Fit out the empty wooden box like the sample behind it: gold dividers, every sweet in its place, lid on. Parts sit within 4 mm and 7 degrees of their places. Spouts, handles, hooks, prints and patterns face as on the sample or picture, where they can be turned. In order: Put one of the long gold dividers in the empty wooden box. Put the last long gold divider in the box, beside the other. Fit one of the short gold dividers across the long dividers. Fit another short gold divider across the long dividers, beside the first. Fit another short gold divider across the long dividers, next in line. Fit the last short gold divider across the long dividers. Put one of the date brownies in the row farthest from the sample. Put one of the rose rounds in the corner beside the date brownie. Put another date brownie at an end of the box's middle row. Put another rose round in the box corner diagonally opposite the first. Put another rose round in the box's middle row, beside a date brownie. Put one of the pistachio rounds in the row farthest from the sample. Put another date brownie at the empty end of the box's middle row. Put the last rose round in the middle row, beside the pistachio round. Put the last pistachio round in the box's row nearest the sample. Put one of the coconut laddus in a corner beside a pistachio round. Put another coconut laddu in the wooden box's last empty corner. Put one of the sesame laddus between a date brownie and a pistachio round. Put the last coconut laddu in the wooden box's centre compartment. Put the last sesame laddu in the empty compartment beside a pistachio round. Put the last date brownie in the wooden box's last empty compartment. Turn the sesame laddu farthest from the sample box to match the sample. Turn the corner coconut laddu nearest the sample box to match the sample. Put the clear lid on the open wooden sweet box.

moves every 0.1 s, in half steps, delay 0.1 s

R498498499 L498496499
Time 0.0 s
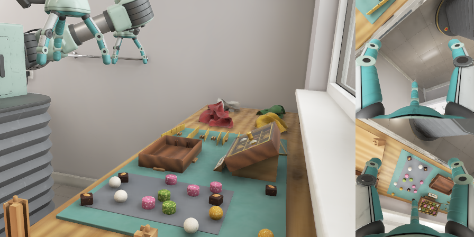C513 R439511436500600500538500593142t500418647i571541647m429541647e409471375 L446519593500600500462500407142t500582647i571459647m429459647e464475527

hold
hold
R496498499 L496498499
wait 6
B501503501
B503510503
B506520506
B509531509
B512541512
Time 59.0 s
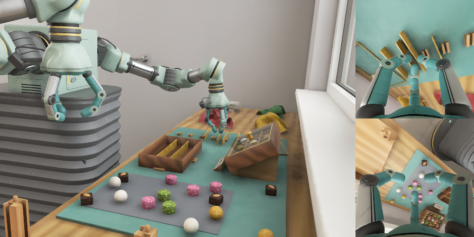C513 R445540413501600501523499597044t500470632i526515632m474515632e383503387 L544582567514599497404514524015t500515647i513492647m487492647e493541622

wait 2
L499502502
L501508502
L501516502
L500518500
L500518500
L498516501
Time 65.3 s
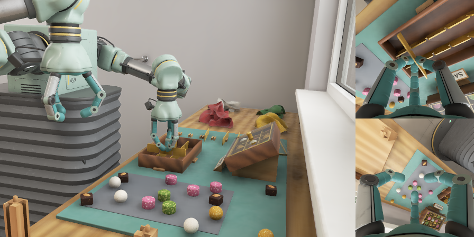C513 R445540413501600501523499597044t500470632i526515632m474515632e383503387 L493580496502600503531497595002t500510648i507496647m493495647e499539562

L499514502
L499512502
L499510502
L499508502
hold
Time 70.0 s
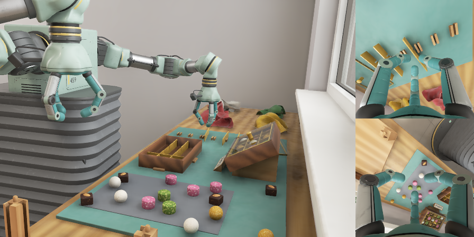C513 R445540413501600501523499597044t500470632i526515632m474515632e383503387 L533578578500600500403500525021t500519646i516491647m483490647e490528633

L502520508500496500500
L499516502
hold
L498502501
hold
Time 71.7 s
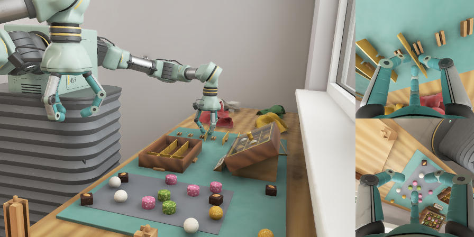C513 R445540413501600501523499597044t500470632i526515632m474515632e383503387 L534588579500600500402500521016t500516646i513492647m486492647e489533633

Lt500496501i495503500m504503500
Lt500496501i495503500m504503500
Lt500496500i495503500m504503500
Lt500494500i495503500m505503500
Lt500499499i499501499m505503499
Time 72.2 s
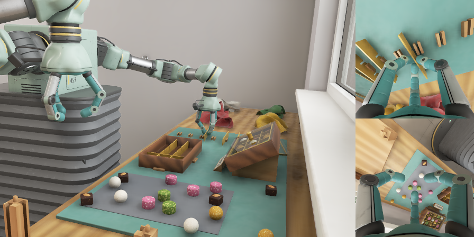C513 R445540413501600501523499597044t500470632i526515632m474515632e383503387 L534588579500600500402500521005t500512647i508495648m490495647e489533633

Lm506503499
Lt500495498i495503497m504502498
Lt500491497i491506496m506503496
Lt500492497i491505496m506504496
L498496499500502500500m507505496
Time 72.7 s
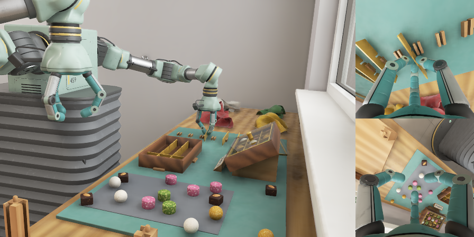C513 R445540413501600501523499597044t500470632i526515632m474515632e383503387 L534588579500600500402500521002t500510647i506496647m493495647e489533633

L493486492500506500500m507505496
L487472479500514500500
L475446457500526500500e518482478
L464430434500538500500
L451430410500552500500
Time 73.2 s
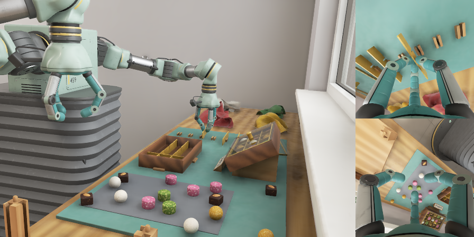C513 R445540413500600501523499597044t500470632i526515632m474515632e383503387 L531581573500600500406500535002t500510647i506496647m493495647e491530630

L442446394500560500500
L435468386500566500500
L434486384500568500500e535510413
L434494384500568500500
L434498384499568502500
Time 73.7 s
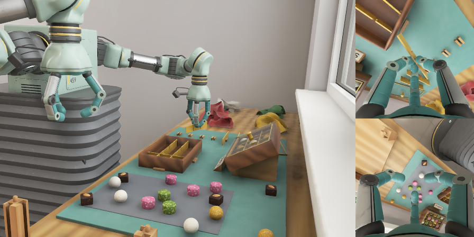C513 R445540413501600501523499597044t500470632i526515632m474515632e383503387 L518574548501600500433500574002t500510647i506496647m493495647e499528614

L434498384499568502500
L434498384498568501500e519518386
L434498384500568500500e512522380
L435498386498566501500e506520377
L442498396498560501500e500516385
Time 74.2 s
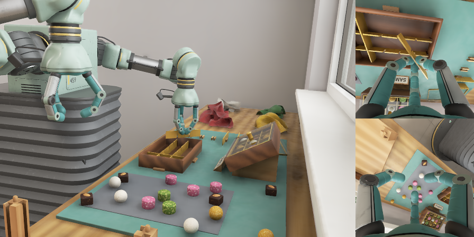C513 R445540413501600501523499597044t500470632i526515632m474515632e383503387 L505574521500600500479500598002t500510647i506496647m493495647e504531590

L451498410498554499500e494516402
L461498432499542498500e492514423
L471496452500530500500e492512446
L482496474500516500500
L491498490m506504496
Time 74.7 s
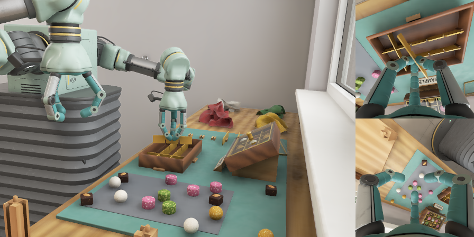C513 R445540413501600501523499597044t500470632i526515632m474515632e383503387 L497574506500600500509500600002t500510647i506496647m493495647e503533574

L498504499
L499508502
L499510502
L499506502
hold
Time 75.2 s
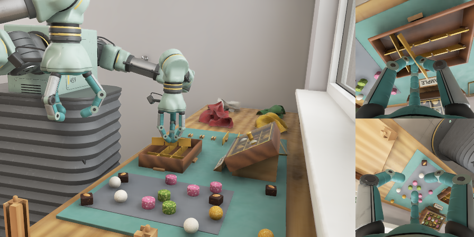C513 R445540413501600501523499597044t500470632i526515632m474515632e383503387 L497576506500600500510500600002t500510647i506495647m493495647e503535574

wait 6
L498500501501500502500
L496504501
L496508501502500501500
L497512503502502501500
L499510502500512500500
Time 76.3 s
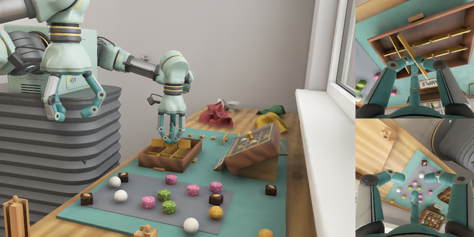C513 R445540413501600501523499597044t500470632i526515632m474515632e383503387 L496577506499600501510499600002t500510647i506495647m493495647e502536573

L499506502500522500500
L499502502500530500500t499493497i492505495m505504497
L497502503500532500500
L497502503500524500500
L497502503500516500500
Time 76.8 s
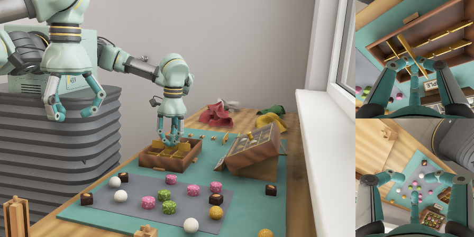C513 R445540413501600501523499597044t500470632i526515632m474515632e383503387 L496579506499600502527499596002t500510647i506495647m493495647e501538573

L499504502e494516495
L499510502
L499514502
L499514502
L499512502
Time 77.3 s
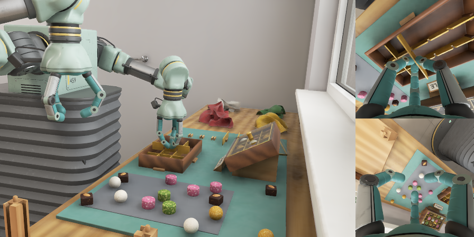C513 R445540413501600501523499597044t500470632i526515632m474515632e383503387 L496581506499600502532499595002t500510647i506495647m492495647e500542572

L499512502
L499512502
L498510501
hold
hold
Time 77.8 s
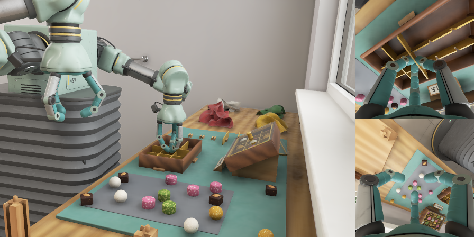C513 R445540413501600501523499597044t500470632i526515632m474515632e383503387 L496585506499600502532499595002t500510647i506495647m492495647e499544572

L499498502
hold
hold
hold
L498498501t499495498i494504497m504503498
Lt500498499i498501499m501501499
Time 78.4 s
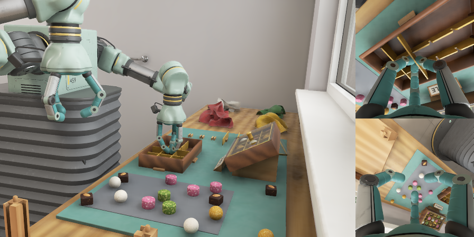C513 R445540413501600501523499597044t500470632i526515632m474515632e383503387 L496585506499600502531499595002t500510647i506495647m492495647e499544572

Lt500501500i501500500m499500500
Lt500502500i502499500m498499500
Lt500503500i503499500m497498500
Lt500504500i504498500m496498500
Lt500504499i506497499m496498499
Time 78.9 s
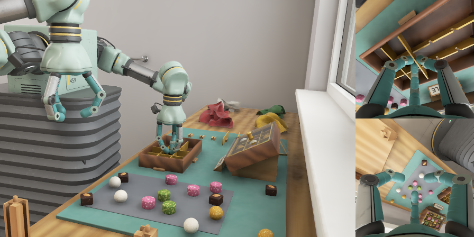C513 R445540413501600501523499597044t500470632i526515632m474515632e383503387 L496585506499600502531499595009t500514648i509494647m489494647e499544572

Lt500502499i505498499
Lm498499500
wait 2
L499494502i501500501
L499492502i502500501
L499486502
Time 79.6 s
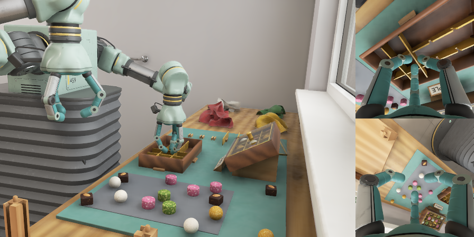C513 R445540413501600501523499597044t500470632i526515632m474515632e383503387 L496585506499600502531499595014t500516647i513492646m487492646e499544572

L499480504t500503500i503499500m497499500
L505472511500496500500
L514468521500488500500t500502500
L532472538499474498500e511480536
L550478556499460498500
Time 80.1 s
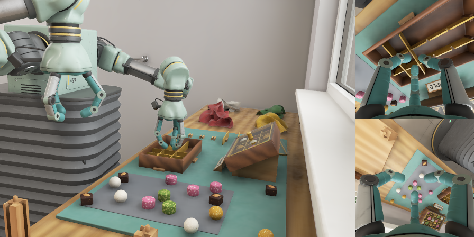C513 R445540413501600501523499597044t500470632i526515632m474515632e383503387 L498580507499600502527498596020t500518647i516491647m484491647e502539575

L566488576499446498500
L579492589499436498500
L587496595499430498500e501492587
L590496599499430498500e497494582
L588498599500428500500e494496577
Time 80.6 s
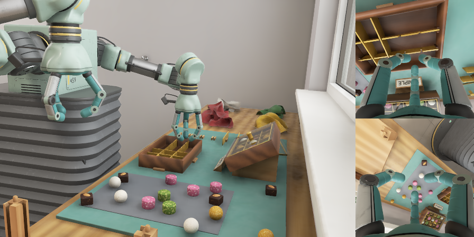C513 R445540413501600501523499597044t500470632i526515632m474515632e383503387 L514578525500600501484499599021t500518647i516491647m484491647e502536593

L588498599499428498500
L588498599499428498500
L590498599499430498500
L588496599499430498500
L588496599499430498500e490494538
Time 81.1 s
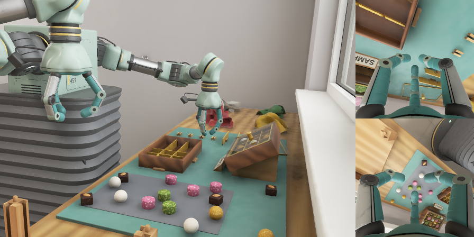C513 R445540413501600501523499597044t500470632i526515632m474515632e383504387 L533578546499600501435499576021t500518647i516491647m484491647e500532608

L582496593499434498500
L575498584499440498500
L560500568499452498500
L545502553499462498500
L527510534499476498500
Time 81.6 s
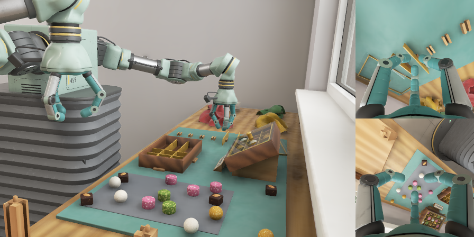C513 R445540413501600501523499597044t500470632i526515632m474515632e383503387 L549578565500600500408500540021t500518647i516491647m484491647e499531613

L514518519
L502520508500496500500
L499516502
hold
L498502501
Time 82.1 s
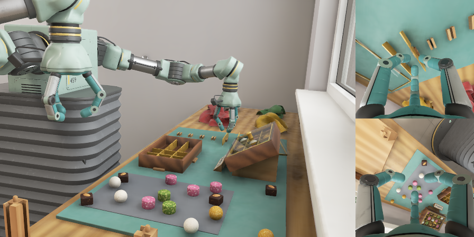C513 R445540413501600501523499597044t500470632i526515632m474515632e383503387 L552582568500600500405500532021t500518647i516491647m484491647e499533613

hold
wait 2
L498502501
L498508501
L498514501
L499518502
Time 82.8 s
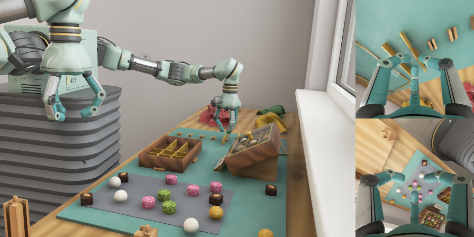C513 R445540413501600501523499597044t500470632i526515632m474515632e383503387 L552583568500600500405500532021t500518647i516491647m484491647e499533613

L499518502
L497516503
L499512502
L498510501t500496500i496502500m504502500
Lt500495500
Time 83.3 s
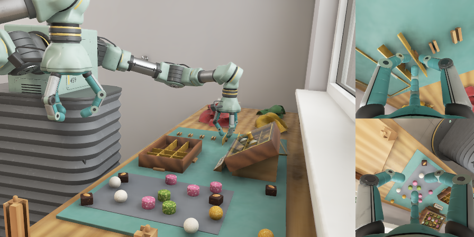C513 R445540413501600501523499597044t500470632i526515632m474515632e383503387 L552587568500600500405500532021t500518647i516491647m484491647e498536613

Lt500495500i496502500m504502500
Lt500495500i495503500m505503500
Lt500495500
Lt500495500i495503500m505503500
Lt500500499i495503500m505503500
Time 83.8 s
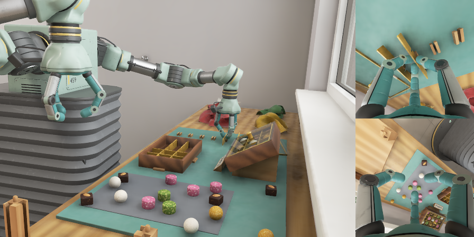C513 R445540413501600501523499597044t500470632i526515632m474515632e383503387 L552588568500600500405500532007t500511647i510494647m490494647e498536612

Lt500501499i494503499m501500499
Lt500497499i497502498m503502498
Lt500493498i494504496m507504496
L499496502t500492497i494504496m508505496
L497486503i494504496
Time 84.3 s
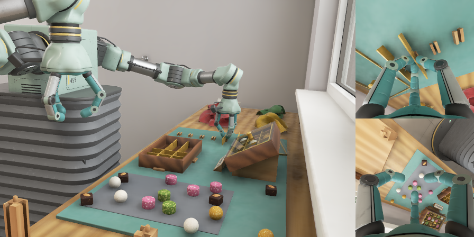C513 R445540413501600501523499597044t500470632i526515632m474515632e383503387 L552588568500600500405500532002t500510647i507495647m493495647e498536612

L497470503m506504497
L499446502
L498430501
L496432499502502499500
L493448496502504499500
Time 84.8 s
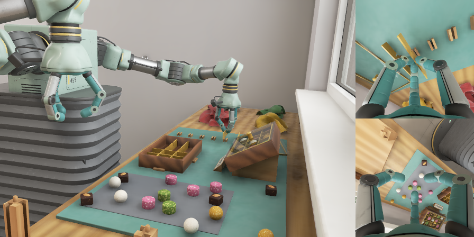C513 R445540413501600501523499597044t500470632i526515632m474515632e383503387 L552581568500600500405500532002t500510647i507495647m493495647e499532613

L481470485500512500500
L466486470500524500500e502506491
L445494449500540500500
L428498434500552500500
L414498421498560501500
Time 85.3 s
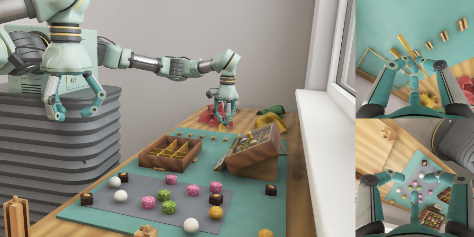C513 R445540413501600501523499597044t500470632i526515632m474515632e383503387 L547574563501600501410500544002t500510647i507495647m493495647e500529613

L407498417501566502500
L404498414501568502500
L404498414501568502500e510516449
L403498412498568501500e508520443
L403498412498568501500e508522435
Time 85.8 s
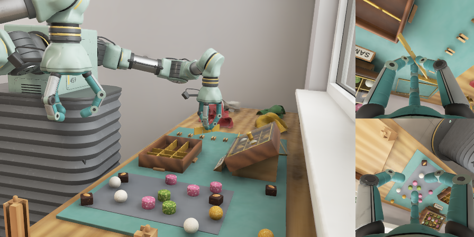C513 R445540413501600501523499597044t500470632i526515632m474515632e383503387 L526574542501600501446500584002t500510647i507495647m493495647e501532605

L406496413498568501500
L409498416500568500500
L415498423501562502500
L426496434500554500500e502512429
L444496450500540500500
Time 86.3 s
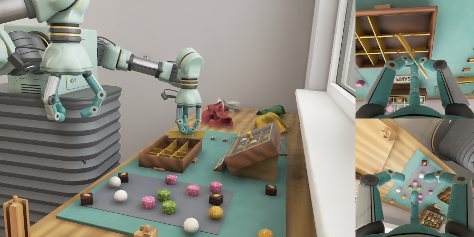C513 R445540413501600501523499597044t500470632i526515632m474515632e383503387 L507574523500600500493500600002t500510647i507495647m493495647e503533589

L459498466498528501500
L478498482498516501500
L489500493
L496504499
L499508502t500493496i495503497
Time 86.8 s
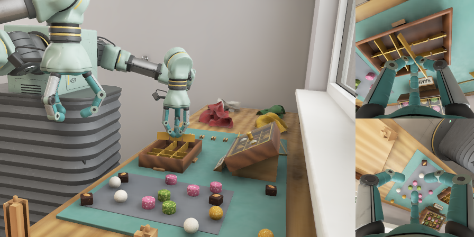C513 R445540413501600501523499597044t500470632i526515632m474515632e383503387 L500574516500600500510500600002t500510647i507495647m493495647e503535584

L499508502
L499506502
hold
hold
hold
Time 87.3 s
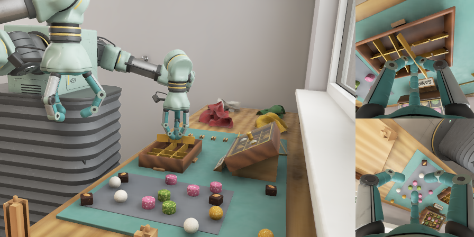C513 R445540413501600501523499597044t500470632i526515632m474515632e383503387 L500576516500600499510501600002t500510646i507495647m493495647e503537584

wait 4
L497500503499500498500
L497502503
L497506503
L497508503499502498500
L497508503499510498500
L497506503500522500500
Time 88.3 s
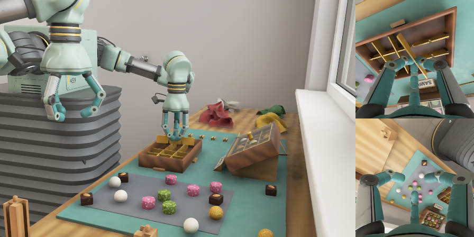C513 R445540413501600501523499597044t500470632i526515632m474515632e383503387 L500578516502600499511501599002t500510646i507495647m493495647e502538584

L499504502500530500500
L499504502500532500500e498506501
L499502502500524500500
L499500502500516500500
L499504502
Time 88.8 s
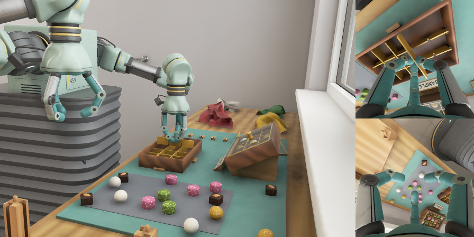C513 R445540413501600501523499597044t500470632i526515632m474515632e383503387 L500579517501600499530500596002t500510646i507495647m493495647e502539585

L499510502
L499514502
L499514502
L499514502
L499512502
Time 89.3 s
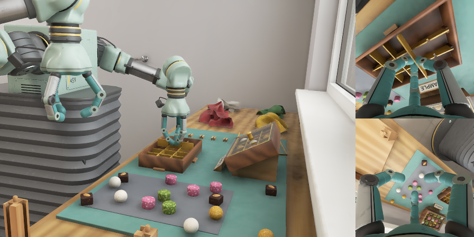C513 R445540413501600501523499597044t500470632i526515632m474515632e383503387 L500582517501600499532500595002t500510646i507495647m493495647e501542585

L499510502
L497508503
hold
L499502502
hold
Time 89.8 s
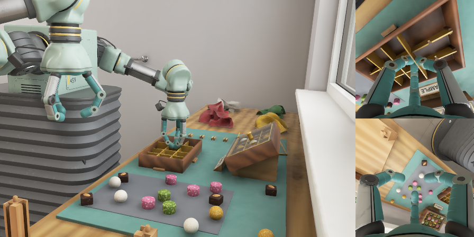C513 R445540413501600501523499597044t500470632i526515632m474515632e383503387 L500584517501600499532500595002t500510646i507495647m493495647e500544585

Lt500494498i494505496m506505496
hold
hold
hold
L498498501
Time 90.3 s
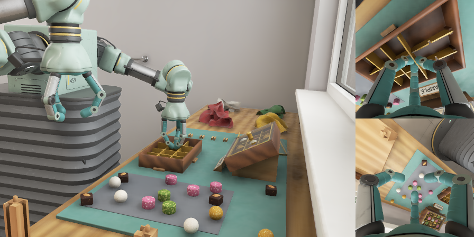C513 R445540413501600501523499597044t500470632i526515632m474515632e383503387 L500584517501600499532500595002t500510647i507495646m494495647e500544585

L498500501t500495498i496503498m504503498
Lt500498499i499501499m501501499
L496500501t500501500i501500500m499500500
Lt500502500i502499500m498499500
Lt500503500i503499500m497499500
Lt500504500i504498500m496498500
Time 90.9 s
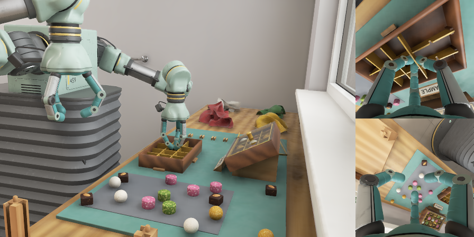C513 R445540413501600501523499597044t500470632i526515632m474515632e383503387 L500585516501600499532500595005t500512647i508494647m492494647e500544585

Lt500504500i504498500m495498500
Lt500502499
Li503499500
Lm499500500
Li503499501
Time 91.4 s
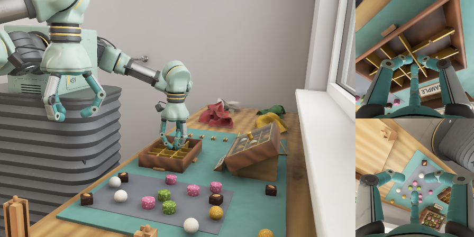C513 R445540413501600501523499597044t500470632i526515632m474515632e383503387 L500585516501600499532500595013t500515646i512492646m487492647e500544585

L499494502i503500501
L499490502i504500501
L499484502
L501480504t500503500i504498500m497499500
L507474508498494501500
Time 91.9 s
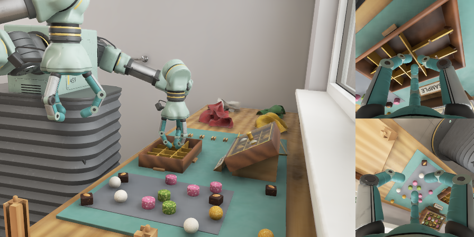C513 R445540413501600501523499597044t500470632i526515632m474515632e383503387 L500583516501600499532500595016t500516646i515492647m487492647e501542585

L517470516498486501500i501499500
L536472529500474500500e507480523
L554478542500460500500
L575486557500446500500
L589492568498434501500
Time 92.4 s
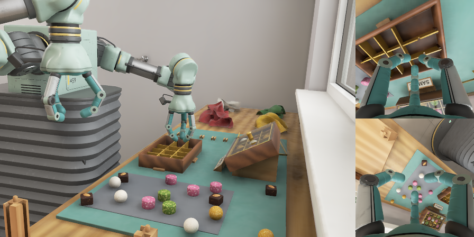C513 R445540413501600501523499597044t500470632i526515632m474515632e383503387 L509578523501600499510501599020t500518646i516491647m484491647e502538591

L599496575500428500500
L602498576500426500500e497490545
L602498576500426500500e496492537
L602498576500426500500e496492530
L602498576500426500500e499488523
